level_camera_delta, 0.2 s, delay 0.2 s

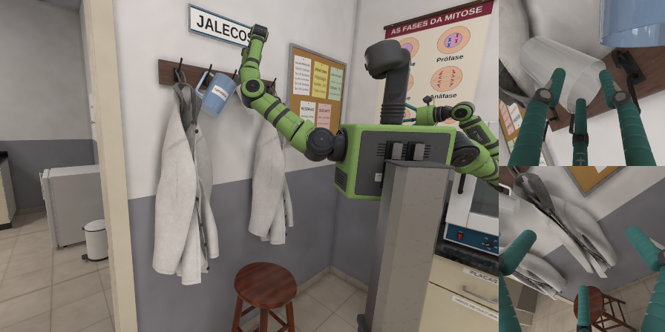R 667 -31 1057, -62 16 77, 78 6 62, 102. L -26 -205 1162, -24 66 71, -97 -11 -22, 45. Camera 1466, 1 19 98, 100 -3 0

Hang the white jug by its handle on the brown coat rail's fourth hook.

R500500500 L561475465511503496500
